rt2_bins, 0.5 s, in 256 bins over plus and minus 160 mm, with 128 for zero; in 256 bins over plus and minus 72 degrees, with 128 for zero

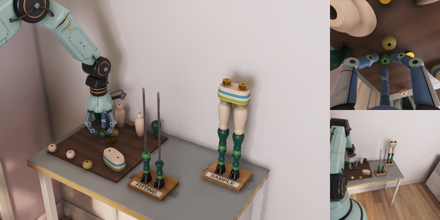R 546 -1 777, 0 0 -100, -76 -65 0, 33, tips 0 -25 146, 21 12 146, -21 12 146. Camera -302 -1070 1620, 65 58 -50, 66 -75 -1

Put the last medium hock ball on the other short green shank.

0 128 128 119 128 128 128 199 128 130 128 126 127 128 130 127 128
